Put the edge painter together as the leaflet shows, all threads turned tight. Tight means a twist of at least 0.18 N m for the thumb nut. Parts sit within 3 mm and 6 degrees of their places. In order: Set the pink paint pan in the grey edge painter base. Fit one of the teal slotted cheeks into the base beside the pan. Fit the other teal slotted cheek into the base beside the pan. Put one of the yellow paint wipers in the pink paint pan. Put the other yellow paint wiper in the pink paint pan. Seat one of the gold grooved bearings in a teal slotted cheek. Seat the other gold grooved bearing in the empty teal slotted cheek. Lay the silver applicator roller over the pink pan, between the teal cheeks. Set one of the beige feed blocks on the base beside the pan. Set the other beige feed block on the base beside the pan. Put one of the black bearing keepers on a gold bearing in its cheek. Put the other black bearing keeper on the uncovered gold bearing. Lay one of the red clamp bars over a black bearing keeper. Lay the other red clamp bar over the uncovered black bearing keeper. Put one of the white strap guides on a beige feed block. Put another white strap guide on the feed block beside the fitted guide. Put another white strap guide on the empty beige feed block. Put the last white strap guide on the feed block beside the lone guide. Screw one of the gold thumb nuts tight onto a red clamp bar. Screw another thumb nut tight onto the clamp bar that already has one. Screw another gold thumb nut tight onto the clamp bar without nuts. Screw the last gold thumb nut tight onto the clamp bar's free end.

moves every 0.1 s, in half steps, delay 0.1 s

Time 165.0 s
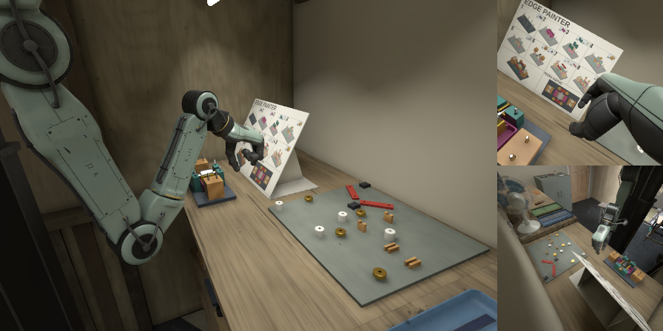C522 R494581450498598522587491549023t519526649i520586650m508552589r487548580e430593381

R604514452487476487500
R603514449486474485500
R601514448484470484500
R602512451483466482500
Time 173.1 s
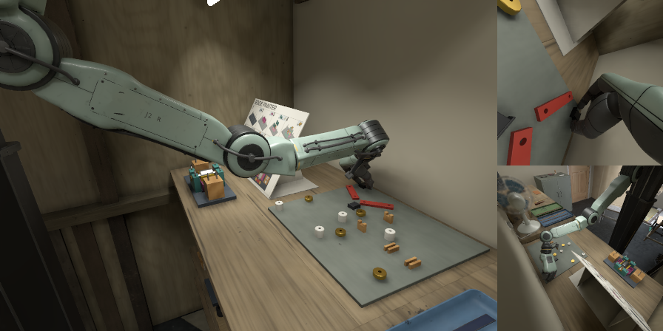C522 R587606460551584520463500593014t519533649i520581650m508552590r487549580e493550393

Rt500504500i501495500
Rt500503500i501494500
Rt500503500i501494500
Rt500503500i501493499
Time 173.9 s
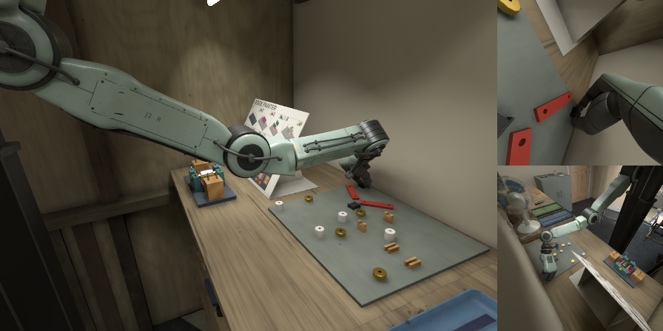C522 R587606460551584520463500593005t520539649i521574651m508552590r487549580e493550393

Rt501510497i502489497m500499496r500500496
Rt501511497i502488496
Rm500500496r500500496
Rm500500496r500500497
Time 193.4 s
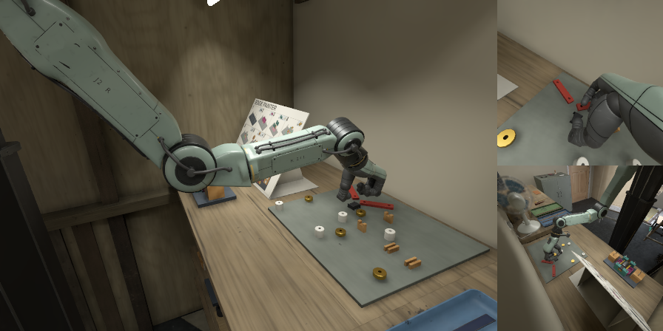C522 R569603429491598519590500544019t523529628i523583630m508552590r487549579e466550379

hold
hold
hold
R500506500
R500514500
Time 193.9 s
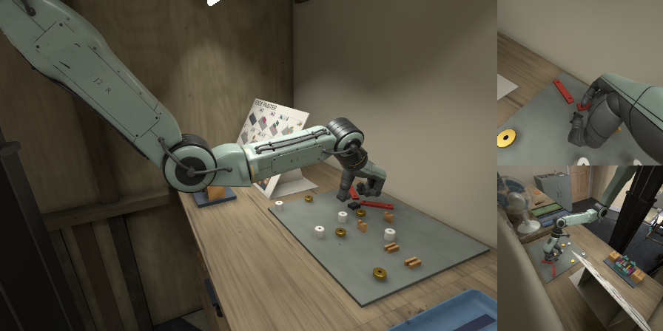C522 R569603429491598519590500545019t523529628i523583630m508552590r487549579e466550379

R500522500
R500526500
R500522500
R500512500
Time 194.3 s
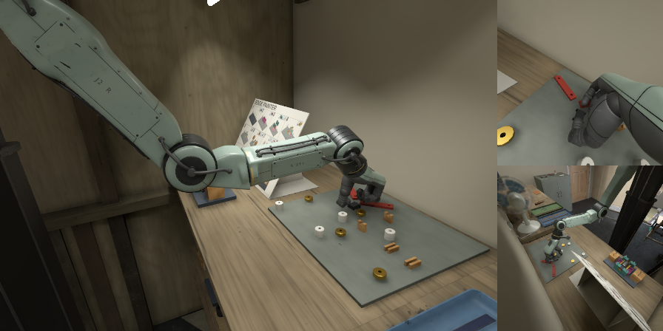C522 R569609429491598519590500545019t523529628i523583630m508552590r487549579e466550379

R500506500
hold
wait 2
R500498500t499503500i500497500
Rt500505500i501495500
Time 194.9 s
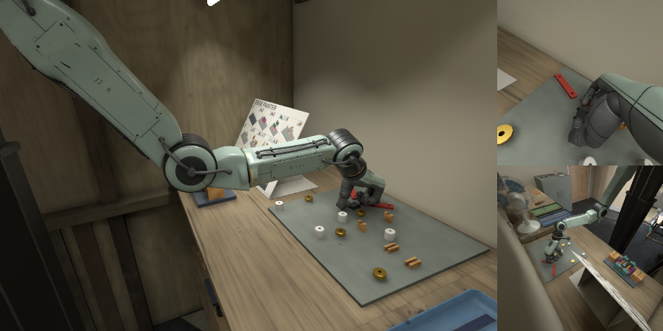C522 R569610429491598519590500545019t523529628i523583630m508552590r487549579e466550379

hold
Ri500495500
Ri500495500
Rt500501500
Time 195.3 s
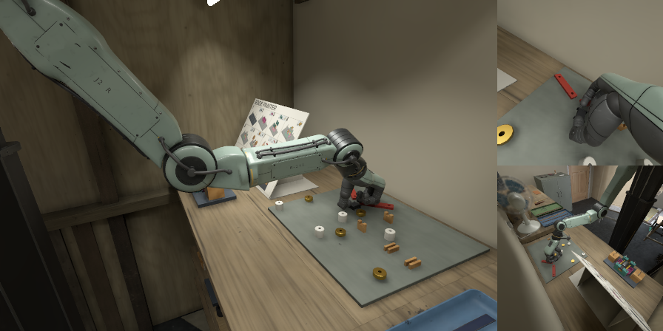C522 R569609429491598519590500545012t523534628i523578630m508552590r487549579e466550379

Rt500503500i501495500
Rt500499500i500499500
Rt500502499i500498499m500500499r500500499
Rt500504498i501496497m500499496r500500496
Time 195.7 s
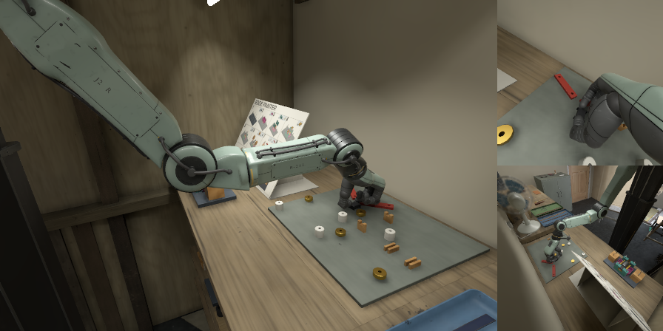C522 R569609429491598519590500545010t523534629i524574631m508552590r487549579e466550379

Rt500506498i501494497
Rm500500496r500500496
R500498500t500507497i501492497m500500496r500500497
R498488499m500500496r500500497
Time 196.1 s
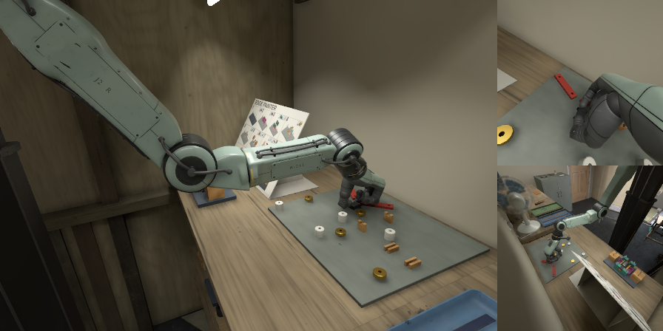C522 R569609429491598519590500545009t523535629i524575631m508552585r487549575e466550379

R494472500m500500496r500500497
R472456503m500500496r500501497
R446450506
R422454508m500500497r500501497
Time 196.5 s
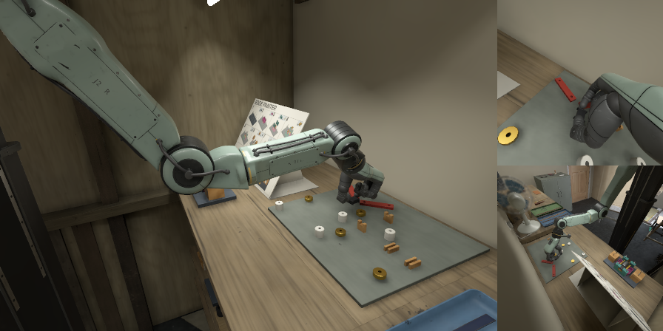C522 R566603430491598519590499544009t522535629i524574631m508552580r487549571e463551379

R406464512
R395474514499502502500m500501498r500501498
R389478517
R386480520
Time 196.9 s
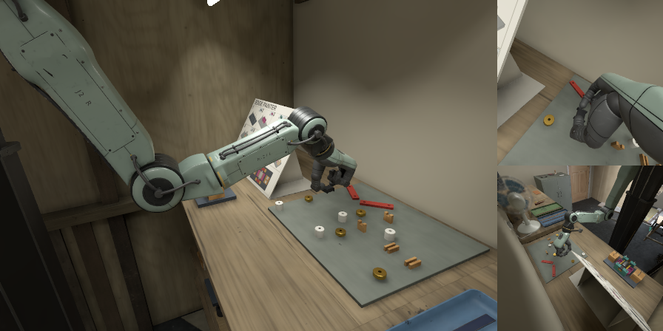C522 R544594432492598519590499543009t522535629i524574631m508553577r487551568e442561376

R386484522499500502500m500501499r499501499
R387486524
R388484529501502503500
R388484533
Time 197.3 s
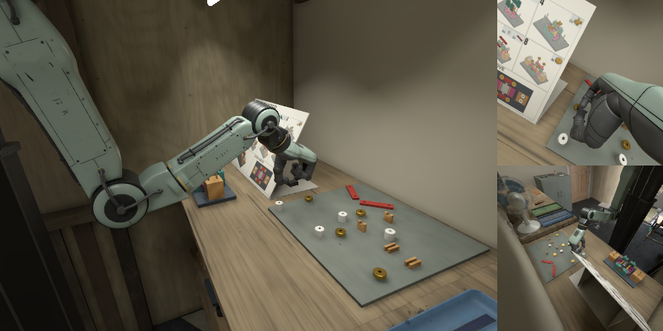C522 R519590437493598519591499542010t522535629i524574631m508554576r486552567e424565371

R389484538
R392484543500500500500
R395484546
R396486548501500503500
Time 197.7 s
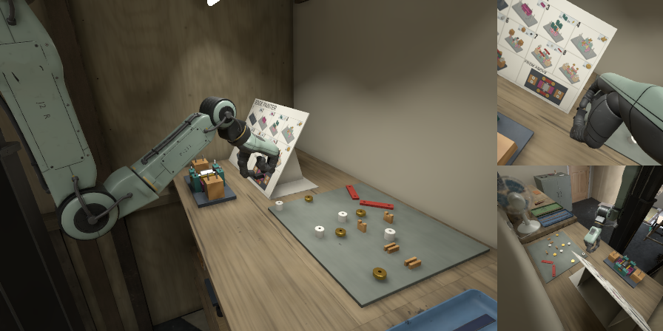C522 R495586446494598519591497541010t522535629i524574631m508554576r486552567e413566365

R401486552501502503500
R405486553
R409486555
R410490557501500503500
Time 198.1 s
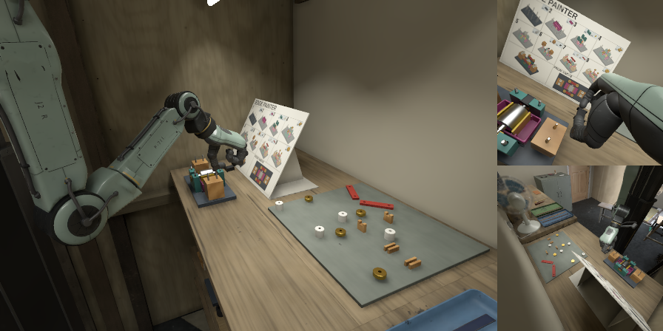C522 R473583457494598520592497539010t522535629i524574631m508554576r486552567e411566363

R408492563
R410502563
R414516558499500502500
R430528549
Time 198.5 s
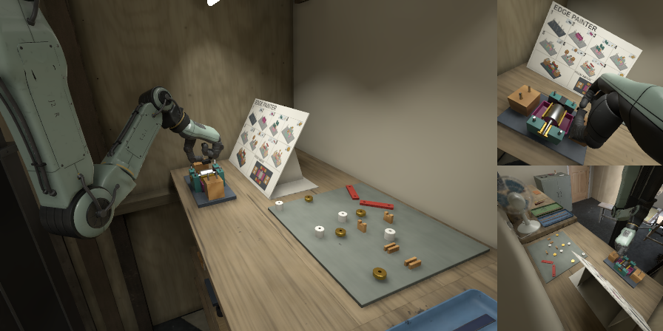C522 R454582470495598520592497539010t522535629i524574631m508554576r486552567e413566369

R454538531502500501500
R477540518
R492532506501500503500
R500518500
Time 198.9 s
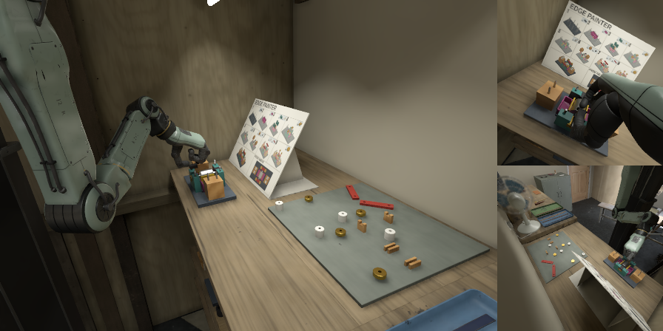C522 R445590476495598520592497538010t522535629i524574631m508554576r486552567e412566369

R500508500
R500502500
hold
hold
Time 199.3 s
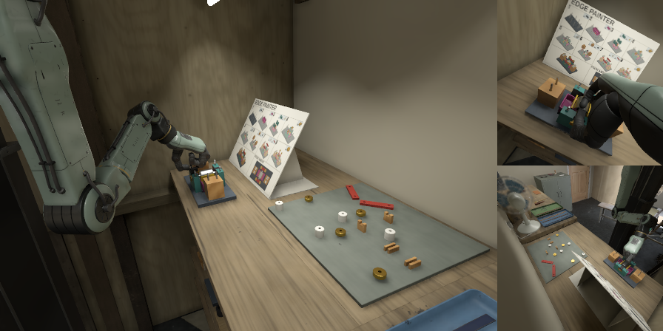C522 R445592476494598521592498538010t522535629i524574631m508554576r486552567e412566368

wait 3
R498502499
hold
R501502498
R501502498499500502500
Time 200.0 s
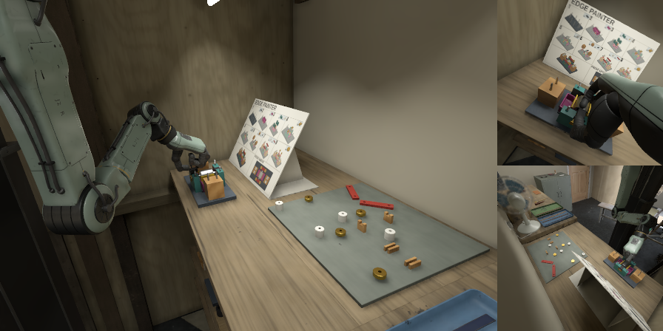C522 R445592476494598521592498538010t522535629i524574631m508554576r486552567e412566368

R500500500
hold
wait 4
R500502500
R500506500
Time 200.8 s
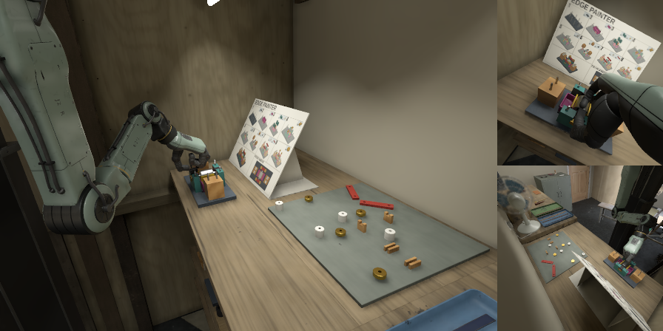C522 R444592476493598520592499538010t522535629i524574631m508554576r486552567e412566368

R498508499
R498508499
R498506499
hold
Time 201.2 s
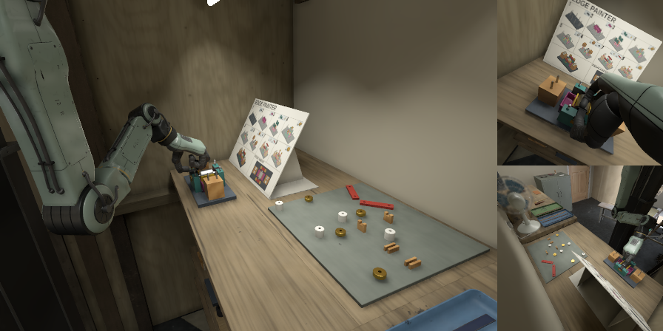C522 R444594476493598520592499538010t522535629i524575631m508554576r486552567e412566368

R500502500
hold
hold
Rt501503498i501496498
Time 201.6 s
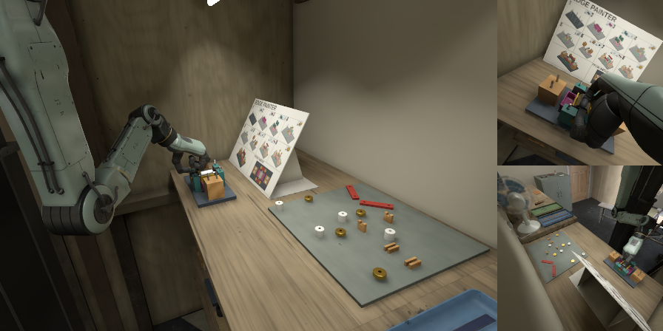C522 R444594476493598520592499538010t522535629i524575631m508554576r486552567e412566368

Rt500499500i500499500
R500502500i500501500
hold
R500498500t500499500i500502500
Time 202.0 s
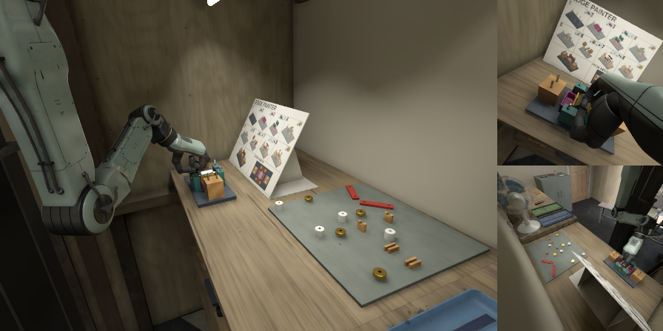C522 R444595476493598520592499538011t523535629i524575631m508554576r486552567e412566368

Rt500496500i499506500m500499506r500498505
R500498500t500494501i499508500m500500507r501497508
Rt500496500m500500507r501498509
Ri500503499m500500507r500499507
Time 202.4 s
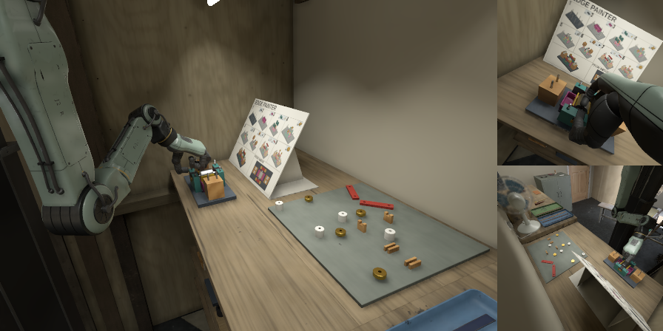C522 R444594476493598520592499538019t523530629i523582631m508553582r486549573e412566368

Rm500499506
Rt500501500m500499505r500500503
hold
hold
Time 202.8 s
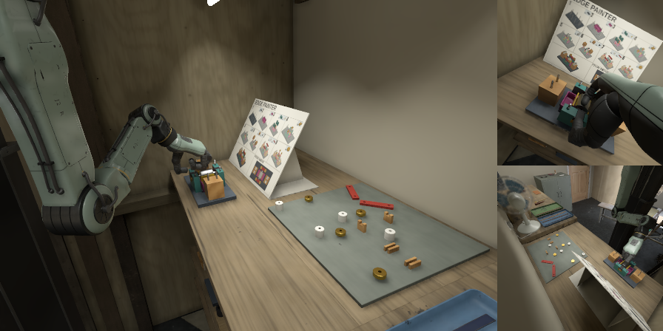C522 R444594476493598520592499538019t522529629i523583630m508552589r486549579e412566368

R500486500
R507472498
R530464493500502500500
R555464486499506502500
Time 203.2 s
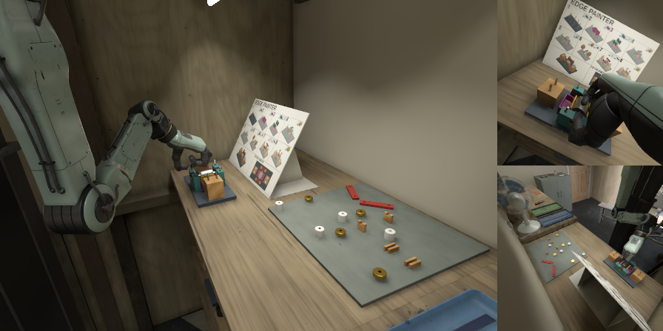C522 R446590476493598520592499538019t522530629i523583630m508552589r487549580e412566369

R583472478497510501500
R602484472497510501500
R608496465499510502500
R608502459499512502500
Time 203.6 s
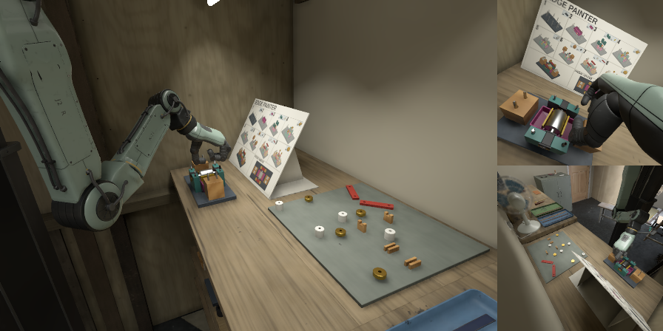C522 R468585470492598520595501531019t522530629i523583630m508552589r487549580e415566372

R605506454499512502500
R605508450498512499500
R600510444498512499500
R596510438500512500500
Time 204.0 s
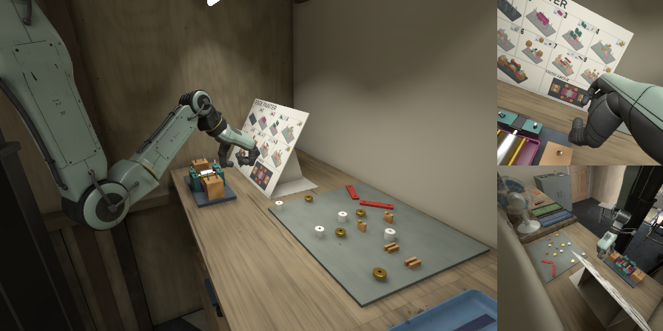C522 R488587460492598520597503524019t522530629i523583630m508552589r487549580e418566373

R592510431500512500500
R589508426497510501500
R583508420497510501500
R580508416498510499500
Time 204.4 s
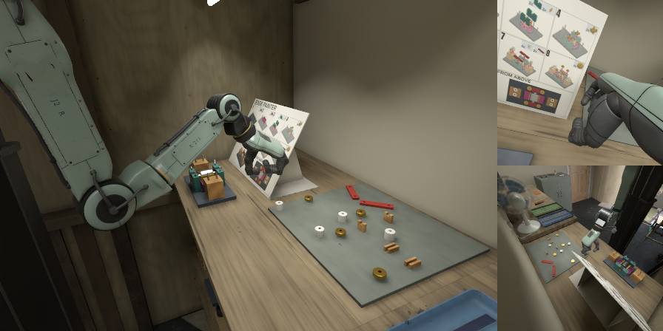C522 R510589442491598520599506515019t522530629i523583630m508552589r487549580e423565373

R576508415500510500500
R574508413499510502500
R576508413497510501500
R579508418498510499500
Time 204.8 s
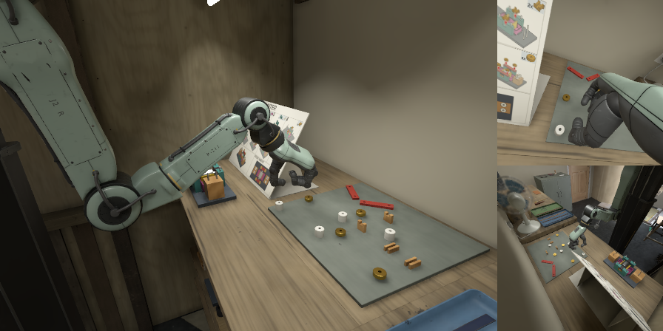C522 R527591423491597521599507508019t522530629i523583630m508552590r487549580e429565372

R582508436498510499500
R585508458497510501500
R588510495497510501500
R588512528500508500500
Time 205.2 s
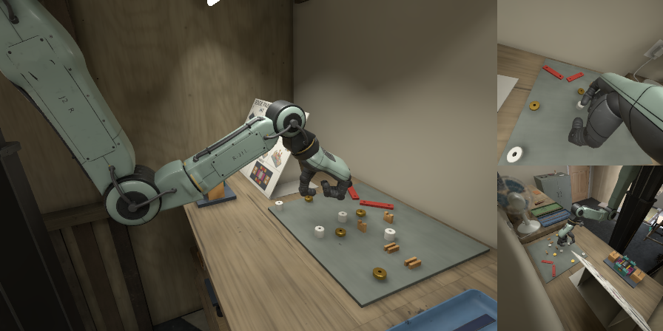C522 R546593414491597521600509501019t522530629i523583630m508552590r487549580e443561374

R581512562500508500500
R574512583498508499500
R568512596
R560514599499504497500
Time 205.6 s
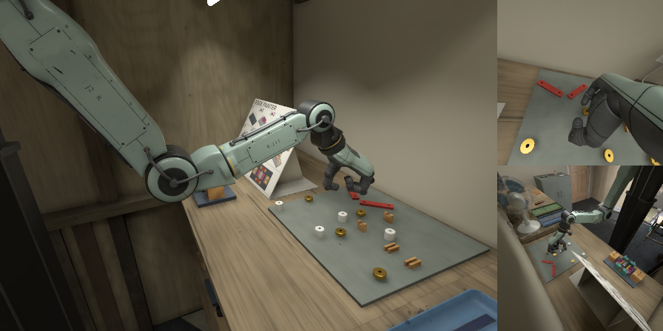C522 R563596429490597521599511497019t522530629i523583630m508552590r487549580e460553383

R551516596501504498500
R544516590501504498500
R535520574
R524522556501502498500
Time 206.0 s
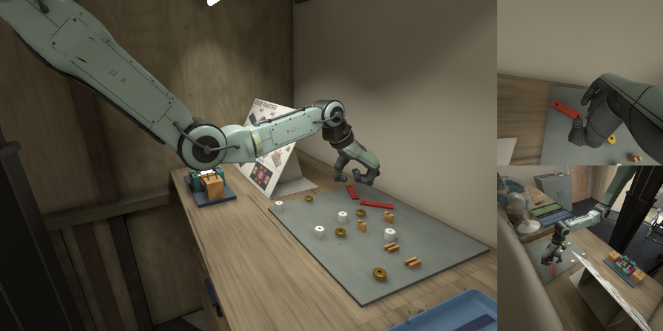C522 R574600448490597521599511494019t522530629i523583630m508552590r487549580e472541395

R510522533
R501520515
R498514506
hold
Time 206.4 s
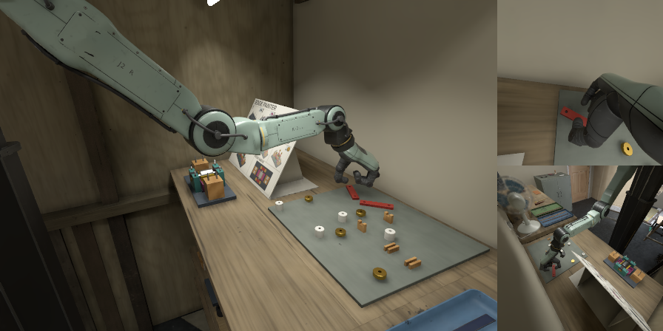C522 R575604452491597521599511494019t522530629i523583630m508552590r487549580e474538397

hold
hold
hold
R500508500t500501499i500499500
R500516500t500504499i500496500
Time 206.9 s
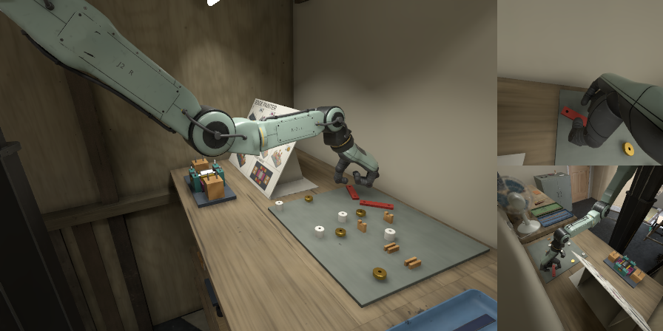C522 R575604452491597521599510494019t522530629i523583630m508552590r487549580e474538397

R500522500t500504500
R500526500i501495500
R498522499t500502500i501495500
R500512500
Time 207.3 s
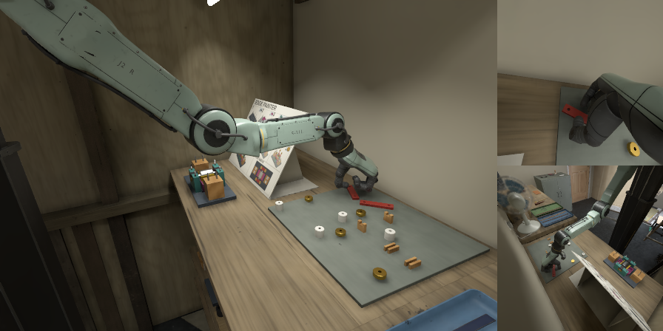C522 R575610452491597521599511494012t523534629i523578630m508552590r487549580e475538398

R500504500t499502500i500496500
Rt500502500i500496500
Rt500503500i500496500
Rt500503500i500495500
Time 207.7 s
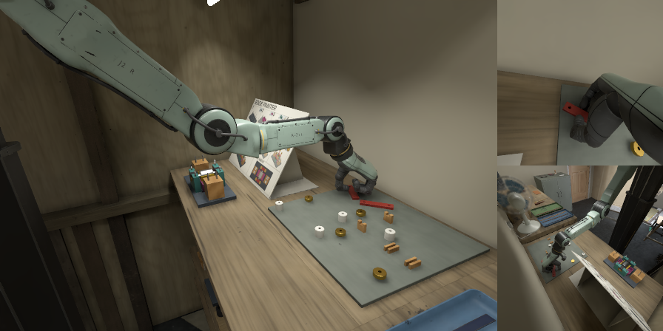C522 R575611452491597521599510494008t522536629i524574630m508552590r487549580e475538398

Rt500503500i501495500
R500500500500498500500t500499500i500499500
Rt501503498i501496498m500500498r500500498
Rt501508496i501493496m500499496r500500496
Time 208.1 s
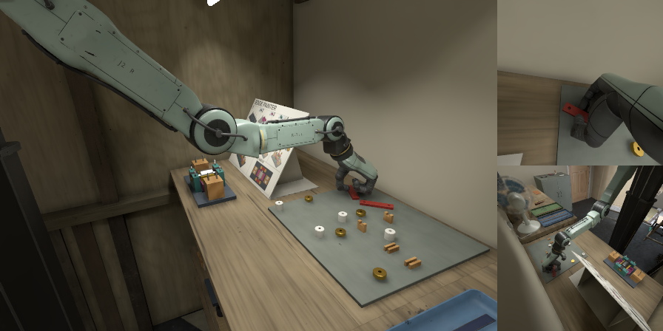C522 R575611452491597521599510495006t522537629i524571631m508552589r487549580e475538398

Rt501511495i502491495
Rm500500496r500500496
R500498500t501513495i502489495m500500496r500500497
R498488499m500500496r500500497
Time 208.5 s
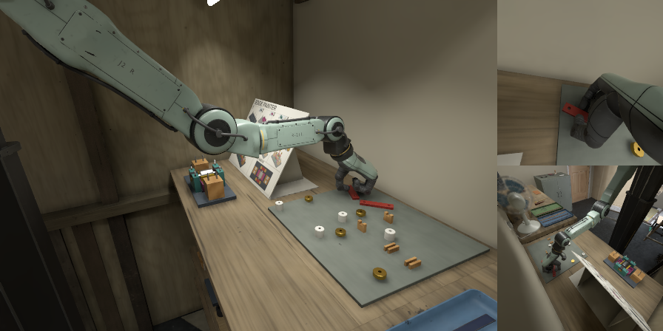C522 R575611452491597521599510495005t522537629i525571631m508551585r487549576e475538398

R496478494m500500496r500501497
R482474477i502489494m500500496r500501497
R469474460500498500500
R456474446t502512494m500501497r500501497
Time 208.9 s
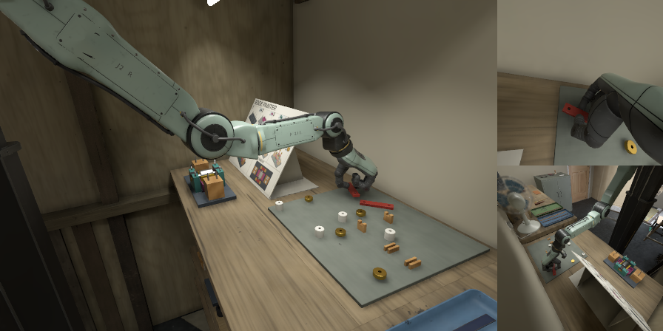C522 R573606449491597521599510495004t522538629i525571631m508552579r487550571e469544394

R447478437500496500500
R440482432499494502500
R433484428501494503500m500502498r500501498
R425482425501494503500
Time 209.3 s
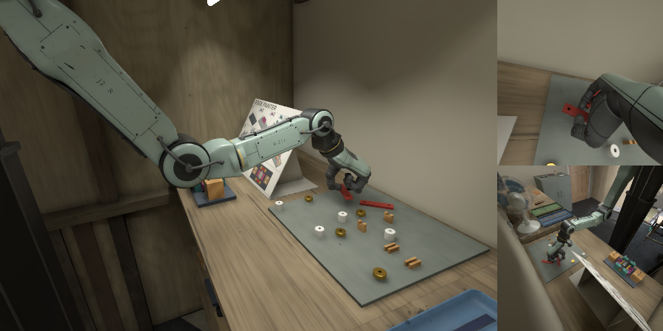C522 R563601437492597521600509497005t522538629i525571631m508553577r487551569e459552386

R414482428499492504500
R405482436499492504500
R396482458499490502500
R394482485499488502500
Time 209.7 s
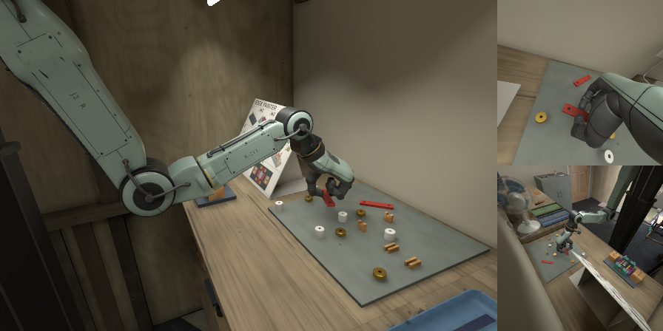C522 R541597420490597521600510503006t522538629i525571631m508554575r487552567e436563374

R395480521501486504500
R402480550501486504500
R411482572499488504500
R419484583499488504500
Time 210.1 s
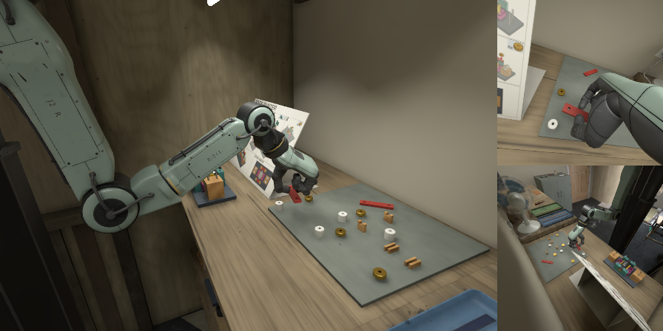C522 R519592426488597520599510512006t522538629i525571631m508554575r487552567e424565371

R424484591501488504500
R427482594501488504500
R429482595501488503500
R428482594501488503500
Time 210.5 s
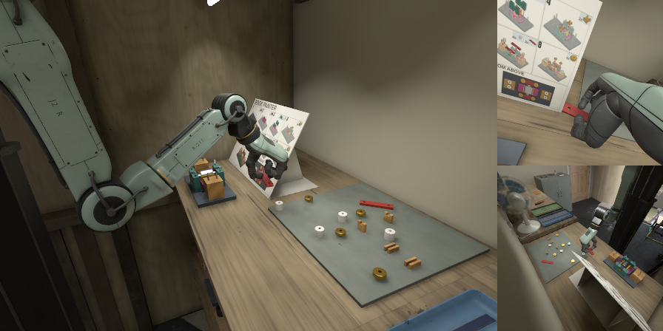C522 R502588446485597518597511520006t522538629i525571631m508554575r487552567e422565374

R426482594501488503500
R424482591501488503500
R424484587501488503500
R422486586501488503500
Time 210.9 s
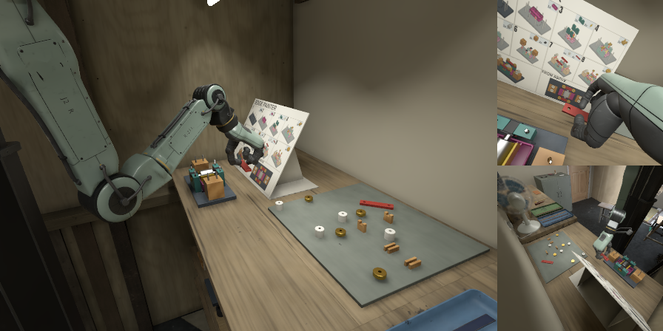C522 R485585466483597517595512529006t522538629i525571631m508554575r487552567e423564381

R420492577501488503500
R425500568501490503500
R440512550501492503500
R458520533502494501500
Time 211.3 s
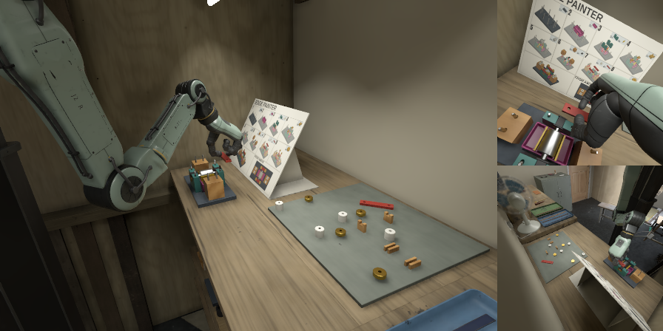C522 R469584482481597515592513536006t522538629i525571631m508554575r487552567e422563388

R480524517
R494520504
R500510500
hold
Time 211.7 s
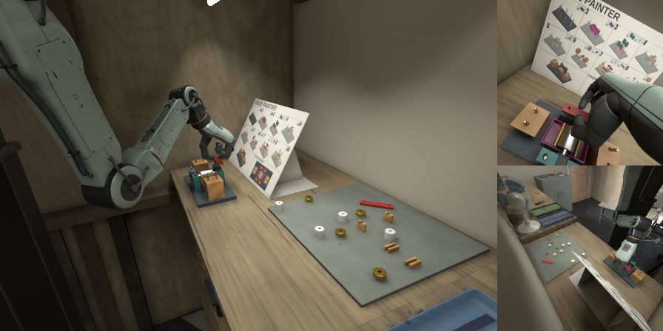C522 R464588485480597515592513538006t522538629i525571631m508554575r487552567e421563387

hold
Rt503512494
hold
hold
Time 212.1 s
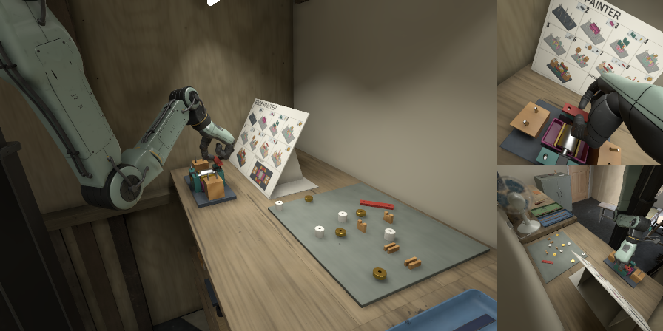C522 R465588485480597516592513538006t523538629i525571631m508554575r487552567e421563387

R501502498501500503500
R501504498505504504500
R501506498
R499508497502502501500
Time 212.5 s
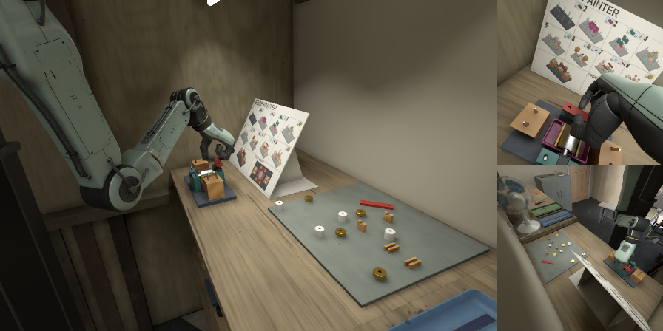C522 R465589485479596518592513536006t524538629i525571631m508554575r487552567e420564386

R498510499
R500510500
R500508500
R500510500
